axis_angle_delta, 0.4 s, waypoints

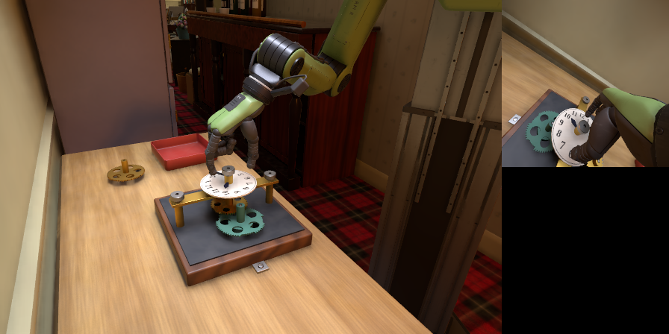R 441 -288 141, 0 0 -100, 88 -48 -1, 41, tips 15 8 124, 15 85 126, 7 43 74, -10 40 65. Base. Camera 869 114 430, -69 -57 -44, -64 77 1

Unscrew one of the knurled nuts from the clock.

position: -1.4 0.6 -0.1; rotation: -0.09 0.02 1.00 1.5; gripper: 4.1; thumb: -0.1 -0.1 0.0; index: 0.0 0.0 0.0; middle: 0.0 0.0 0.0; ring: 0.0 0.0 0.0
base: 0.0 0.0 0.0
